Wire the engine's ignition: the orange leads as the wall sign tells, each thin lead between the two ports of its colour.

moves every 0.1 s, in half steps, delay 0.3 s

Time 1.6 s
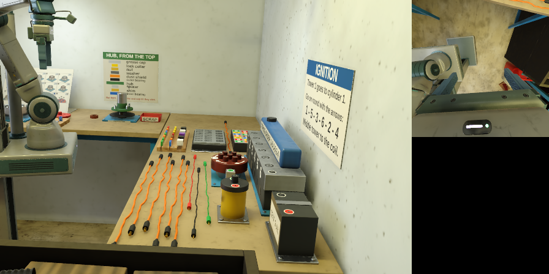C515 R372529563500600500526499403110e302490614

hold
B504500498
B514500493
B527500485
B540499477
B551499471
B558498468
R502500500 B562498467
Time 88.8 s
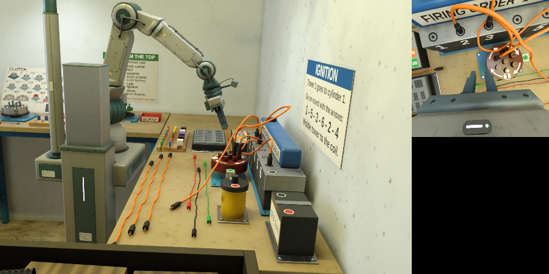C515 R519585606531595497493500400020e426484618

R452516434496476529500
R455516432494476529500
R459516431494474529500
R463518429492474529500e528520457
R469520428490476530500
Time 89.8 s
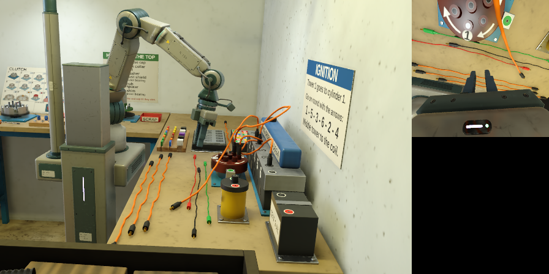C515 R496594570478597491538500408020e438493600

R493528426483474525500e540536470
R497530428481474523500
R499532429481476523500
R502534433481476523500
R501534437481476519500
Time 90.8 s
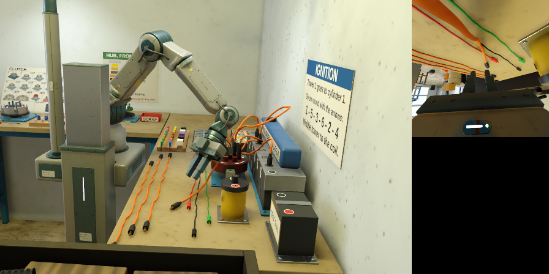C515 R493611533453572448575500433020e460511590

R497508494e503506495
hold
hold
hold
hold
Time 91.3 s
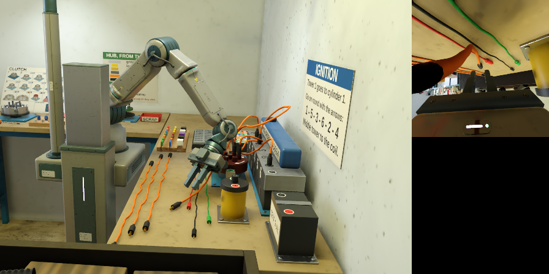C515 R493615529454564439580500440020e462514589

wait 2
R490506489500498500500
R480516477500496500500
R470524464500494500500
R467528458500492500500
R470526462500494500500
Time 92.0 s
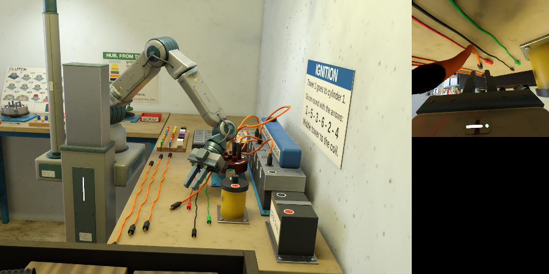C515 R491616527455564438581500441020e461514588

R477522471500496500500
R485520480
R490518485500498500500
R493514491
R497510494
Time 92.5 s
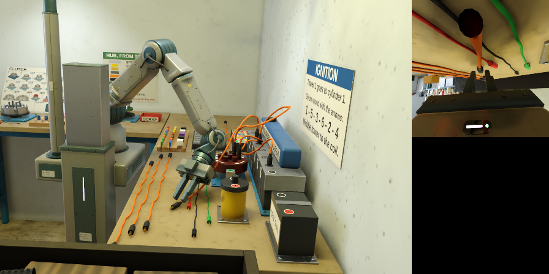C515 R484622518458564436583500445020e461516584

R500506498
hold
R500502498500500500480
hold
hold
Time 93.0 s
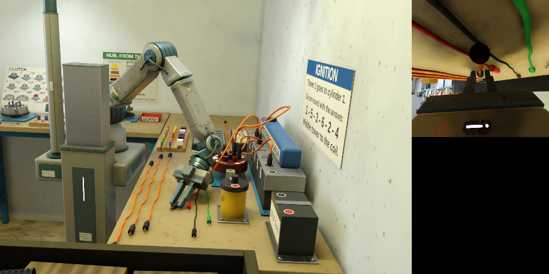C515 R483625516458564436584500445020e461517583

hold
R498502500
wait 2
R496482503506504497500e481486495
R493462509511508494500e465470497
R491440520517512489500e448452506
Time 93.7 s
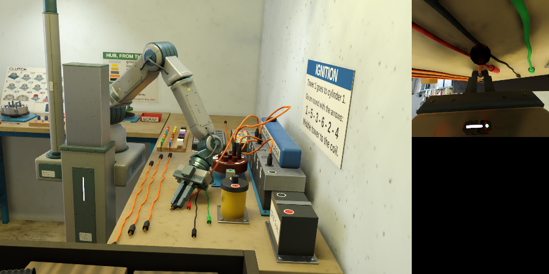C515 R483625516458564436584500445013e461517583

R489430534520516485500e439444513
R488430544523520480500
R487436550525522478500
R492442556525522478500
R496446557525522478500
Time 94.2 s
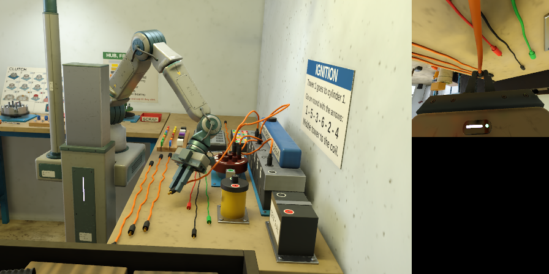C515 R481610523460578452577500436013e448505585

R501450559523520476500
R507454558522520474500
R511458557520522475500
R517460556520522475500
R522462555518520473500
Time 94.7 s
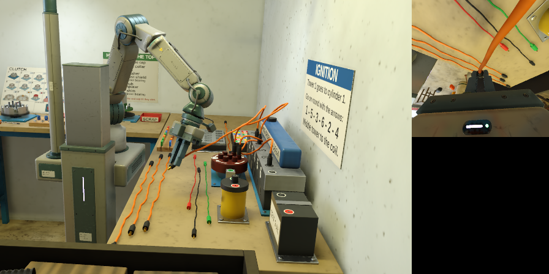C515 R480596538472593477563500422013e434494592

R528464554518520471500
R534468553518522471500
R542470552516520471500
R546472552514520470500e487486536
R550476551514520470500e489486536
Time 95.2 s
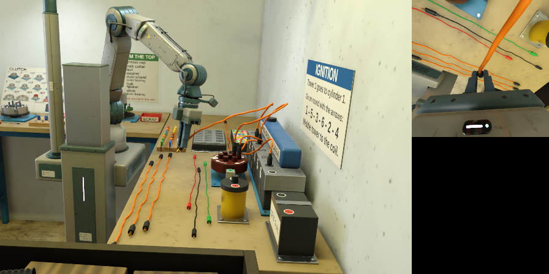C515 R487586553494600497546500411013e425488600

R554480549512520470500
R557484546509522468500
R561492545509520468500
R565496545509520468500
R571506540507520467500
